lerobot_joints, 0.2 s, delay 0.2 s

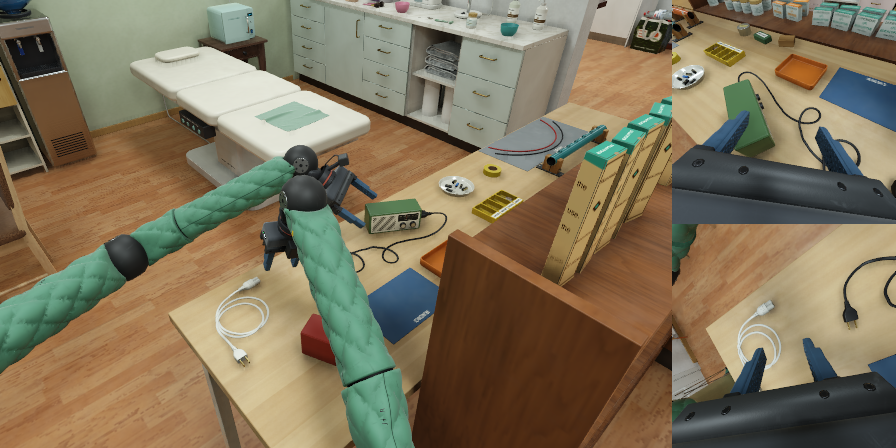R joints 83 12 -60 88 -89 100 4, 774 164 124, -9 34 -94, 94 -29 -19, 52. L joints 74 33 -49 70 86 -64 -43, 1074 206 107, 51 -63 -58, -85 -45 -26, 93. Torso joints 452. Camera 376 -481 790, 52 61 -60, 75 -66 0
{"right_j1.pos": 82.7, "right_j2.pos": 11.6, "right_j3.pos": -60.3, "right_j4.pos": 87.6, "right_j5.pos": -88.9, "right_j6.pos": 99.8, "right_j7.pos": 3.9, "right_grip.pos": 47, "left_j1.pos": 74.4, "left_j2.pos": 33.1, "left_j3.pos": -49.2, "left_j4.pos": 70.3, "left_j5.pos": 85.9, "left_j6.pos": -63.7, "left_j7.pos": -43.3, "left_grip.pos": 84, "t1.pos": 452.5}

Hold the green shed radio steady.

{"right_j1.pos": 87.0, "right_j2.pos": 9.5, "right_j3.pos": -62.4, "right_j4.pos": 79.1, "right_j5.pos": -92.8, "right_j6.pos": 100.8, "right_j7.pos": -7.9, "right_grip.pos": 47, "left_j1.pos": 80.9, "left_j2.pos": 29.0, "left_j3.pos": -55.5, "left_j4.pos": 62.2, "left_j5.pos": 76.4, "left_j6.pos": -71.3, "left_j7.pos": -18.7, "left_grip.pos": 84, "t1.pos": 452.1}
